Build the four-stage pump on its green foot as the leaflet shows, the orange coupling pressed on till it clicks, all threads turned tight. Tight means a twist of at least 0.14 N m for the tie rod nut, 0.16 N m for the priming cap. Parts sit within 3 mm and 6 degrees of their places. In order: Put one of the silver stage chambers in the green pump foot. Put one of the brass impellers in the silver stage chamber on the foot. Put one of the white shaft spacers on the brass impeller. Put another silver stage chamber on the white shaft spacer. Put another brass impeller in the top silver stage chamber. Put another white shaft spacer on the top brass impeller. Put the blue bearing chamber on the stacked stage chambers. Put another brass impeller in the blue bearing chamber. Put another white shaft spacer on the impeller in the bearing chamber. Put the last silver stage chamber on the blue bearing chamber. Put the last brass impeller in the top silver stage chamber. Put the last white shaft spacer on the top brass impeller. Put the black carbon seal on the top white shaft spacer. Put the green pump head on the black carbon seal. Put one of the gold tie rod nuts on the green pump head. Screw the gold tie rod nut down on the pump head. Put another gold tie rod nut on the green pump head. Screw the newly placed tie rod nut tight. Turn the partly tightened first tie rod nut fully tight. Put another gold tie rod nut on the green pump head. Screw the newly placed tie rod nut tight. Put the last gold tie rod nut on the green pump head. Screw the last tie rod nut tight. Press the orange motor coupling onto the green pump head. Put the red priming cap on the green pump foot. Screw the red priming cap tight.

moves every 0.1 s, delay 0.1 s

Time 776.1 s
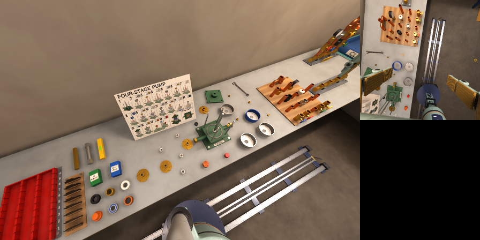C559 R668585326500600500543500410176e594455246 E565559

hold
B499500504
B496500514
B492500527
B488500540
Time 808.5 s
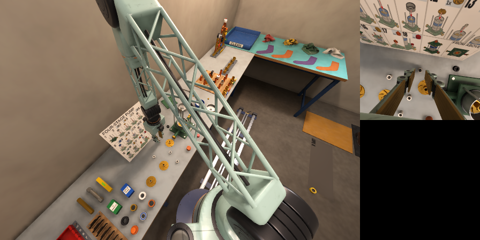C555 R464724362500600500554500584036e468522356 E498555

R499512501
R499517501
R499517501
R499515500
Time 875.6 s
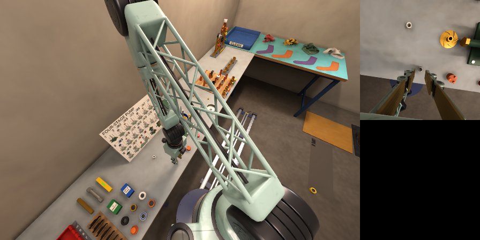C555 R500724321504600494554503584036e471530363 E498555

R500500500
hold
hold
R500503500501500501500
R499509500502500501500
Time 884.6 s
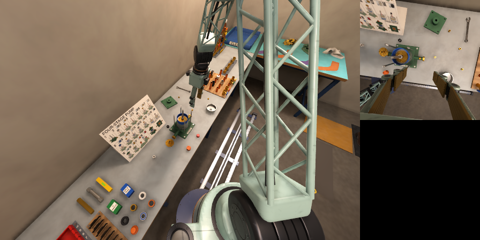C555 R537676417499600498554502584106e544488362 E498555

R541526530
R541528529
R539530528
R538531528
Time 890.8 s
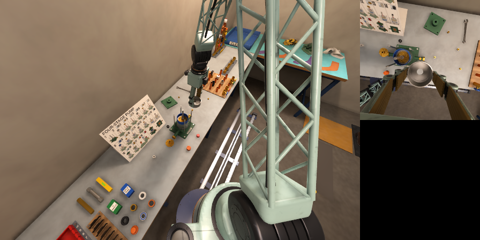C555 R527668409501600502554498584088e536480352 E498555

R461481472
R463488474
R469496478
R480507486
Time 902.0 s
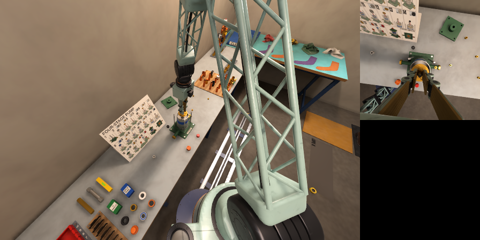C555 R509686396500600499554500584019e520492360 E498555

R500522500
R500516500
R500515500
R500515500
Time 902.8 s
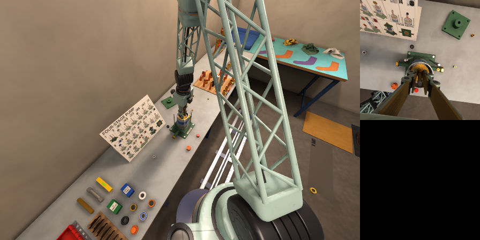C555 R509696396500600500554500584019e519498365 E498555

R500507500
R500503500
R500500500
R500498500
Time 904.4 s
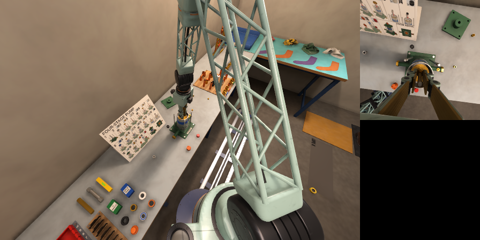C555 R509695396500600500554500584030e519497364 E498555

hold
hold
R501494499
R500485500
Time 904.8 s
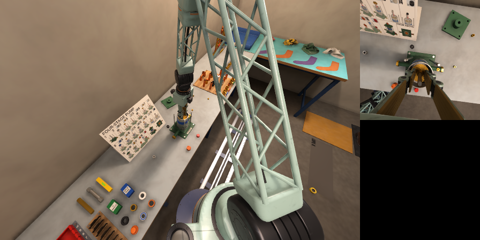C555 R509694396500600500554500584032e519496364 E498555

R500472500
R500461500500500500504
R499453498
R497449496
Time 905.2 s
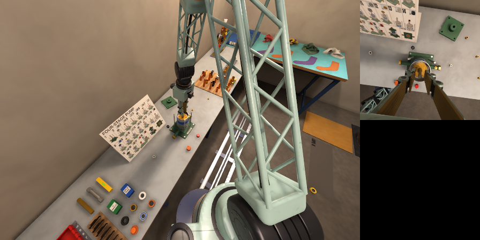C555 R509676395500600501554500584036e522484353 E498555

R494449493
R491450488
R485454482
R480459476
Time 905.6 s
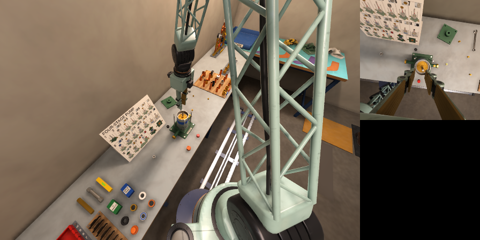C555 R504654389500600501554499584036e524469336 E498555

R475468469
R471477464
R468490460
R467500459
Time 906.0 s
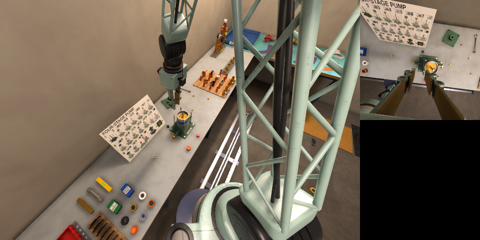C555 R493646376500600502554498584036e519460320 E498555

R467510459
R468518460
R470525462
R472529463
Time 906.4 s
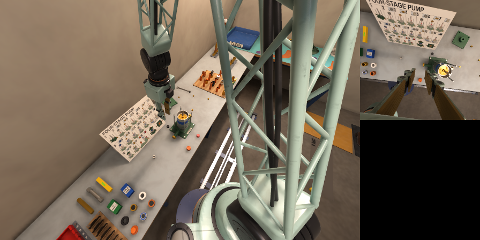C555 R480653359501600501554498584036e507461316 E498555

R473532466
R475536468
R477540471
R479542472
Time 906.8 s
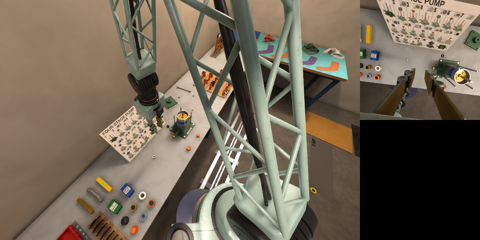C555 R469668345501600501554499584036e490470318 E498555

R481544475
R483546478
R485549481
R487550483
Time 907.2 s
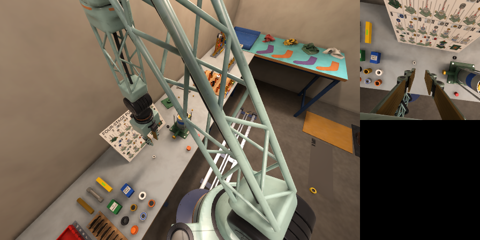C555 R460690334500600500554500584036e472486324 E498555

R490551486
R492552489
R494551492
R496547495
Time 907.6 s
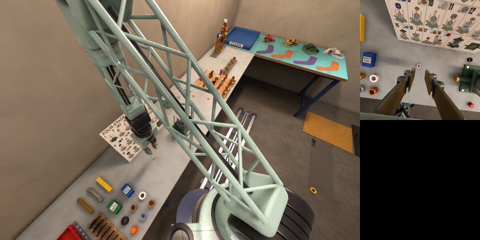C555 R457710330501600500554500584036e456507332 E498555

R498537497
R500526498
R501517499
R501512500
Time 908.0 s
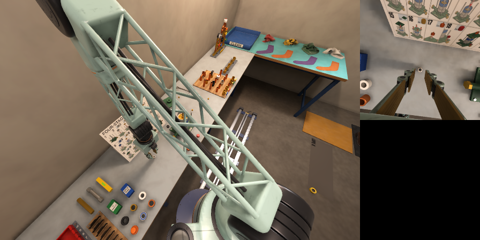C555 R457722329500600500554500584036e449520336 E498555

hold
R500501500
hold
hold
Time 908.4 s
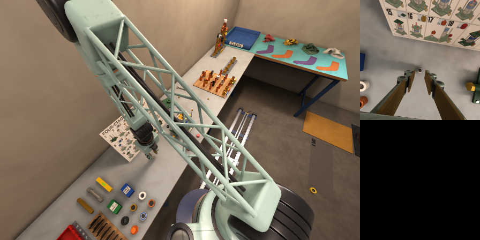C555 R457724330500600500554500584036e448522337 E498555

R499506500
R499512500
R498517501
R498517501
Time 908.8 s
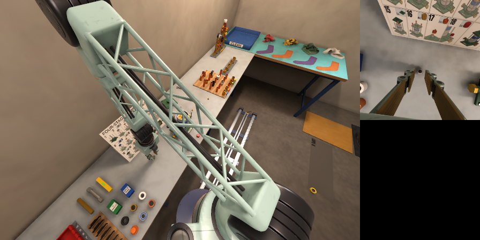C555 R456729330500600500554500584036e446527338 E498555

R499515500
R500512500
R500506500
hold
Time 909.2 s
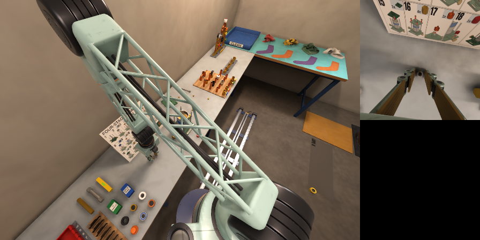C555 R456734330500600500554500584036e444532340 E498555

hold
R500500500500500500478
hold
hold
hold
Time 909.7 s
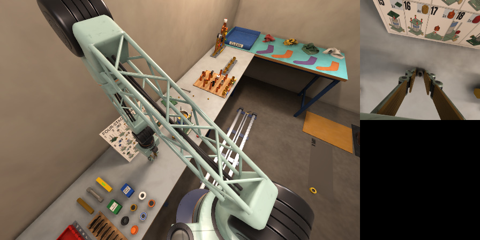C555 R456734330500600500554500584019e444532340 E498555

hold
hold
R501500500500500500494
hold
R500500500
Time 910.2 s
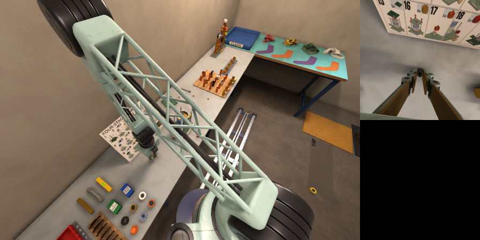C555 R456734330500600500554500584018e445532340 E498555

hold
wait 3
R500494500
R501486501
R503475504
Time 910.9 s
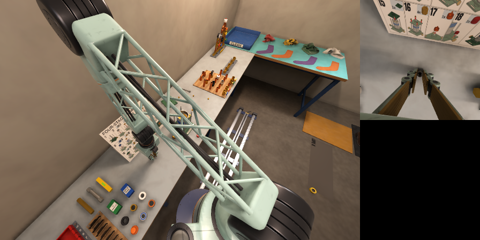C555 R457729330500600500554500584018e446529339 E498555

R507466508
R513460515
R517458521
R520460525
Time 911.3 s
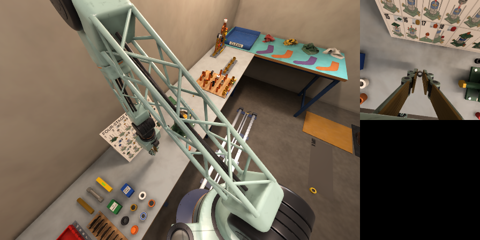C555 R461714336499600500554500584018e458512339 E498555

R522462527
R523464530
R524466531
R525467532
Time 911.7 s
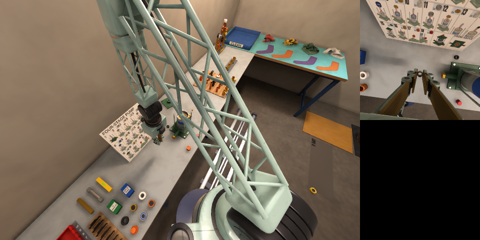C555 R471698348500600500554500584018e477496341 E498555

R525467533
R526468534
R527470535
R528472535
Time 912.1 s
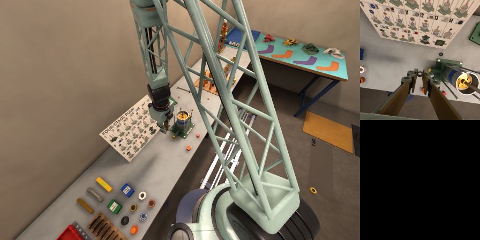C555 R482684363499600499554501584018e496484342 E498555

R529473535
R530474536
R530476536
R530478537
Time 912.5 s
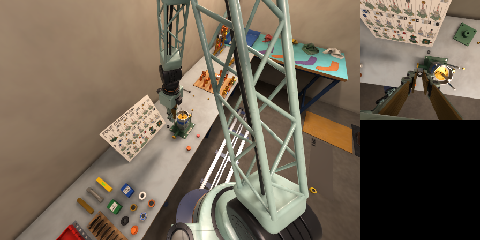C555 R495672378499600499554502584018e513477342 E498555

R530482537
R528489535
R524497530
R516507520
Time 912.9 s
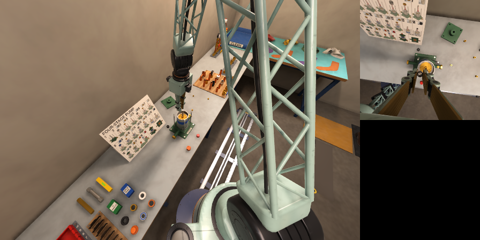C555 R507667393499600499554502584018e524476345 E498555

R508514510
R503515504
R500512501
R500506499
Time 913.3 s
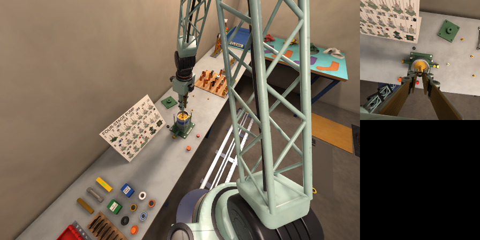C555 R509672396500600500554500584018e524480350 E498555

R500502499
hold
hold
R499503501
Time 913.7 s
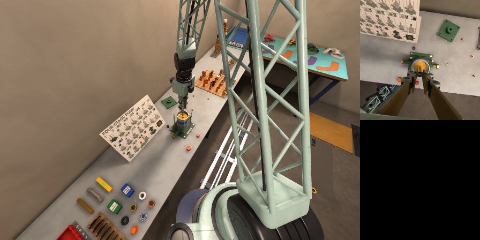C555 R509673395500600500554500584018e523480350 E498555

R499506501
R499508501
R500509500
R500514500
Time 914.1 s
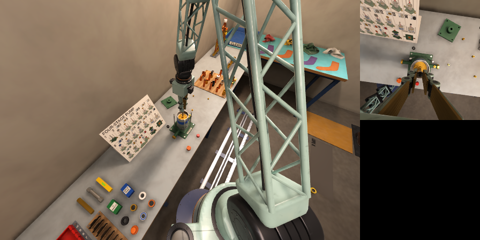C555 R509676396500600500554500584018e522483352 E498555

R500521500
R500526500
R500528500
R500523500
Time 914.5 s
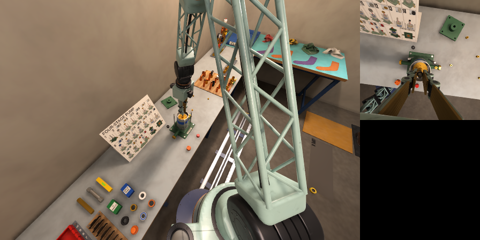C555 R509687396500600500554500584018e520491359 E498555

R500515500
R500508500
R500507500
hold
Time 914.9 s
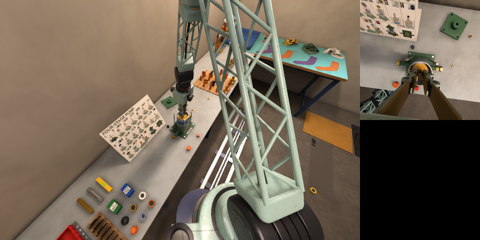C555 R509692396500600500554500584018e519494362 E498555

R500501500
hold
hold
R500500500500500500513
hold
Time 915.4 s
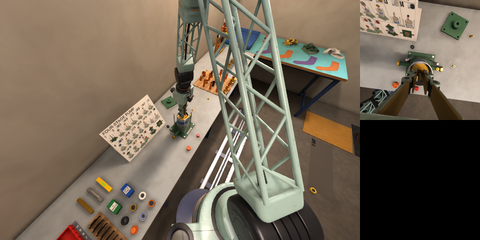C555 R509692396500600500554500584018e519495362 E498555

hold
hold
R500499500
R500494500
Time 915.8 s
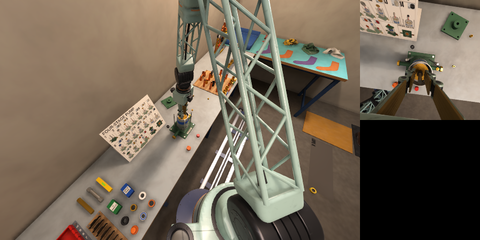C555 R509692396500600500554500584032e519495362 E498555

R500486500
R500473500
R500463500500500500508
R499454500
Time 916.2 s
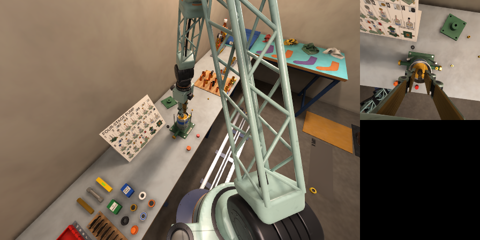C555 R509683396500600500554500584032e522486355 E498555

R497451500
R493452500
R490458501
R485473501
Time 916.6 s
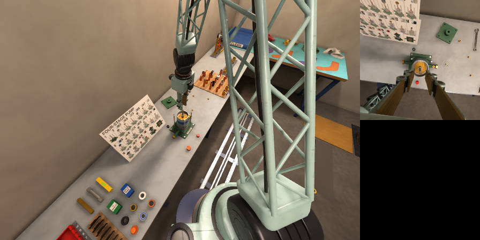C555 R507663396500600501554499584040e524473341 E498555

R481491501
R476512501
R475528501
R476540501
